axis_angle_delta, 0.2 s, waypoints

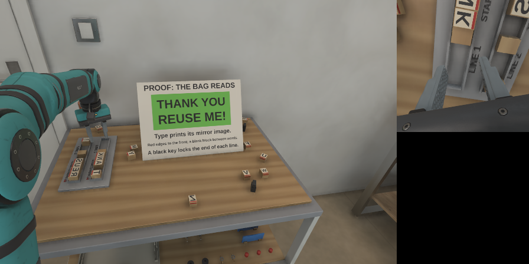R 821 65 88, -3 -2 -100, -47 88 0, 43. Camera 47 -225 631, 82 -11 -56, -9 -99 5

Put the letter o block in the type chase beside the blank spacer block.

position: 3.5 1.2 0.2; rotation: -0.05 0.06 1.00 25.6
